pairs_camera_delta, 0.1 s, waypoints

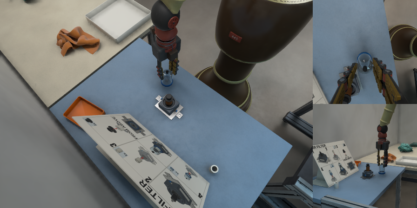R 45 -134 749, 7 42 90, 83 -53 18, 46. Base. Camera 717, -6 -42 -90

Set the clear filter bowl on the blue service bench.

position x=+0 y=+2 z=+6 rotation rx=-0.1 ry=-0.3 rz=+0.0 grip=-9 | base forward=+1 left=+0 turn_left=+0.0
